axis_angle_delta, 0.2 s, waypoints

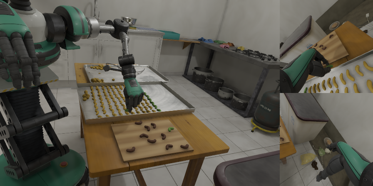R 488 -167 337, 0 0 -100, 100 0 0, 96, tips 15 -12 123, 21 106 124, 4 106 125, -13 107 122, -28 104 102. L 433 273 67, 0 1 -100, -93 38 0, 0, tips 15 -37 125, 16 -57 127, 7 -44 67, -10 -41 59, -21 -40 53. Base. Camera 903 -308 490, -54 74 -41, 76 63 13

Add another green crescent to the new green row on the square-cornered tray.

right position: 0.0 0.0 0.0
left position: -2.6 4.2 0.1; rotation: 0.00 0.00 1.00 10.5; thumb: 0.1 -0.8 -0.2; index: 0.1 0.9 -0.3; middle: 0.0 0.0 0.0; ring: 0.0 0.0 0.0; little: 0.0 0.0 0.0
base: 0.0 0.0 0.0
